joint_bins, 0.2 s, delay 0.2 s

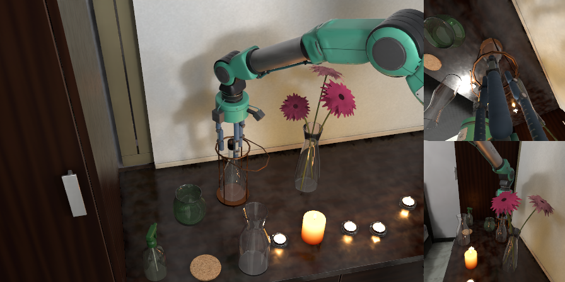R joints 56 40 11 71 0 57 -56, 516 -726 213, 0 0 -100, 0 -100 0, 55. Torso joints 163. Camera 883 470 1293, -19 -74 -64, -96 27 -3

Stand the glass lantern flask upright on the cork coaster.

128 128 128 128 128 128 128 25 128
